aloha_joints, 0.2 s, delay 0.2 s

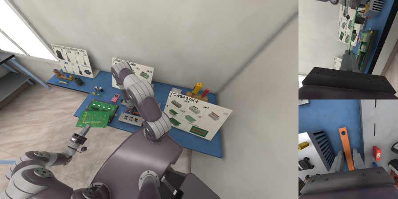R joints 12 49 30 102 -1 0 143, 365 -255 12, -1 0 -100, 43 -90 -1, 30. L joints 15 69 42 60 -86 -90 98, 481 72 115, 33 -95 1, 1 0 -100, 2. Torso joints 766. Base. Head -49 57. Camera -11 -52 848, 35 -41 -84, -75 -66 0
[0.265, 1.198, 0.738, 1.053, -1.503, -1.567, 1.714, 0.02, 0.215, 0.857, 0.529, 1.773, -0.009, -0.007, 2.489, 0.32, 0.766, 0.000, 0.000, 0.000, -0.851, 1.000]

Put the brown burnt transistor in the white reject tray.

[0.266, 1.199, 0.739, 1.052, -1.503, -1.572, 1.713, 0.00, 0.212, 0.682, 0.512, 1.899, 0.022, 0.047, 2.460, 0.32, 0.766, 0.000, 0.000, 0.000, -0.851, 1.000]
